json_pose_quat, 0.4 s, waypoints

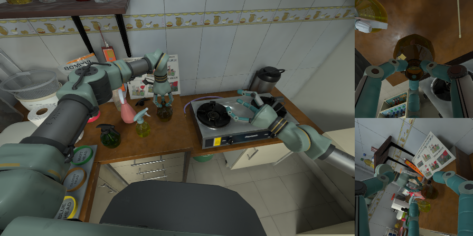R 540 -205 298, 71 71 0, -2 2 -100, 72, tips 0 -44 147, 38 22 147, -38 22 147. L 640 124 170, 0 0 -100, 97 24 0, 24, tips 0 21 146, 17 -10 146, -17 -9 146. Base. Head 5 49. Camera 106 5 672, 65 5 -75, 8 -100 0
{"right": {"position": [0.540, -0.205, 0.298], "rotation": [0.658, -0.648, 0.279, -0.263], "gripper": 0.072, "thumb": [0.000, -0.044, 0.147], "index": [0.038, 0.022, 0.147], "middle": [-0.038, 0.022, 0.147]}, "left": {"position": [0.640, 0.124, 0.170], "rotation": [0.001, -0.617, -0.787, 0.001], "gripper": 0.024, "thumb": [0.000, 0.021, 0.146], "index": [0.017, -0.010, 0.146], "middle": [-0.017, -0.009, 0.146]}, "base": [0.000, 0.000, 0.000], "head": [0.080, 0.850]}

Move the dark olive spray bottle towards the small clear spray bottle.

{"right": {"position": [0.540, -0.205, 0.299], "rotation": [0.657, -0.649, 0.279, -0.263], "gripper": 0.073, "thumb": [0.000, -0.045, 0.147]}, "left": {"position": [0.640, 0.124, 0.125], "rotation": [-0.001, -0.618, -0.787, 0.000], "gripper": 0.010, "thumb": [0.000, 0.007, 0.140], "index": [-0.002, 0.001, 0.135], "middle": [0.001, -0.001, 0.136]}}
